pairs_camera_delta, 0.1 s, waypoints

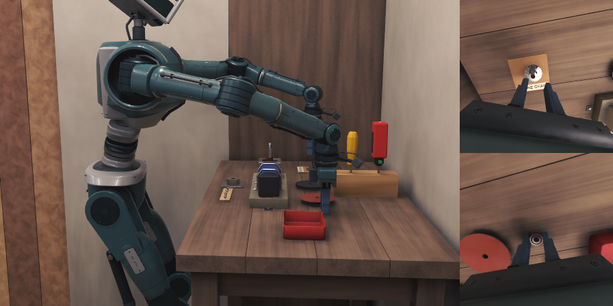R 261 152 1546, 1 98 19, -7 19 -98, 25. L 299 -6 2057, 0 98 18, -45 16 -88, 32. Base. Camera 448, 0 -98 -18

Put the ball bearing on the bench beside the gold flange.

R: position x=-1 y=+4 z=+0 rotation rx=-0.3 ry=+0.3 rz=+0.2 grip=+13 | L: position x=+0 y=+1 z=-1 rotation rx=+0.0 ry=+0.0 rz=+0.1 | base forward=+0 left=+1 turn_left=+0.0
